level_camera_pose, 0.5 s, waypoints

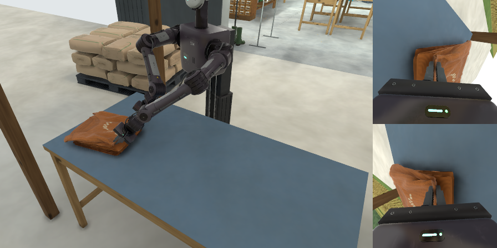R -312 872 1313, -53 82 21, 77 57 -29, 7. L -388 872 1106, -64 73 25, -68 -68 26, 6. Base. Camera 962, -1 57 82, 100 1 0
R422718578447582521577557471007 L403718526436573525432432526006 B500500500

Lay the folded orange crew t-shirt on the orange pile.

R424721578445581521576559471004 L405721526438574524431433527005
